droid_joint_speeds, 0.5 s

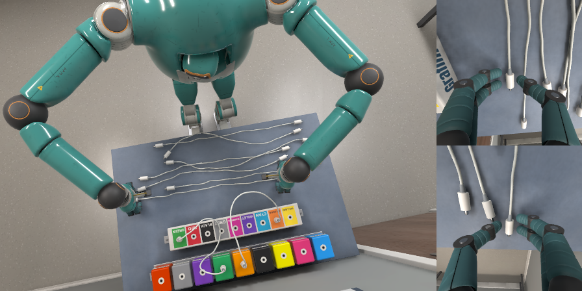R joints 87 74 -84 94 90 -71 36, 503 -331 22, -3 -3 -100, 100 7 -3, 24, tips 0 -21 146, 12 20 147, -12 20 147. L joints 93 56 -83 89 88 -76 46, 526 197 23, -3 3 -100, -99 13 3, 24, tips 0 21 145, 12 -20 146, -12 -20 147. Torso joints 438. Base. Camera 618 -48 992, -26 5 -97, 18 98 0

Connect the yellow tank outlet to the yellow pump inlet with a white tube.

[-0.02, -0.02, 0.00, -0.04, 0.00, 0.01, -0.02, 0.81, 0.000, 0.000, 0.000, 0.000, 0.002, -0.001, 0.000, 0.000, 0.000, -0.02, -0.02, 0.00, -0.02, -0.01, 0.01, 0.00, 0.81, 0.000, 0.000, 0.000, 0.000, 0.000, 0.000, 0.000, 0.000, 0.000, 0.000, 0.000, 0.000, 0.000]
